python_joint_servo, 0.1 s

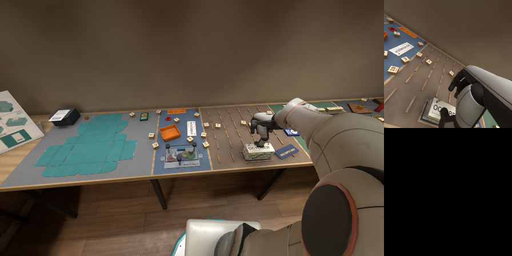R joints 26 -11 127 18 37 -53, 513 -138 897, -1 0 -100, 100 -3 -1, 34, tips 22 28 162, 22 105 164, 9 62 104, -14 58 92, -30 56 84. Torso joints 362. Base. Camera 22 159 1433, 72 2 -69, 3 -100 0
arm.servo_j([0.452, -0.190, 2.224, 0.310, 0.652, -0.921])
arm.gripper.move(0.034)
arm.move_thumb(0.022, 0.028, 0.162)
arm.move_index(0.022, 0.105, 0.164)
arm.move_middle(0.009, 0.062, 0.104)
arm.move_ring(-0.014, 0.058, 0.092)
arm.move_little(-0.030, 0.056, 0.084)
torso.move(0.362)
base.move(0.000, 0.000, 0.000)

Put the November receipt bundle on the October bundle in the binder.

arm.servo_j([0.340, -0.209, 2.242, 0.123, 0.566, -0.542])
arm.move_index(0.022, 0.105, 0.163)
arm.move_middle(0.009, 0.062, 0.105)
arm.move_ring(-0.014, 0.057, 0.093)
